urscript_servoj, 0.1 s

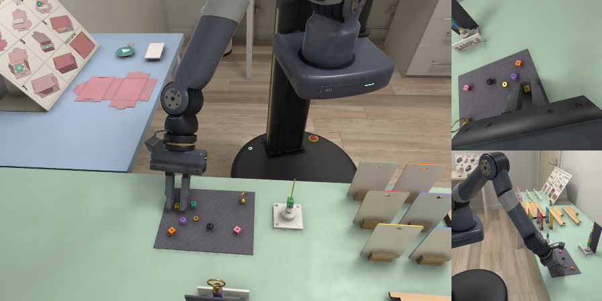R joints 60 62 79 70 25 78, 434 -482 20, 57 -22 -79, -35 -94 1, 20. Torso joints 480. Camera 819 -419 566, -69 9 -72, 18 98 -4
servoj([1.0547, 1.0755, 1.3725, 1.2240, 0.4306, 1.3588])
rq_move(210)
set_torso([0.480])

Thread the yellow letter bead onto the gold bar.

servoj([1.0529, 1.0754, 1.3714, 1.2200, 0.4302, 1.3644])
rq_move(235)
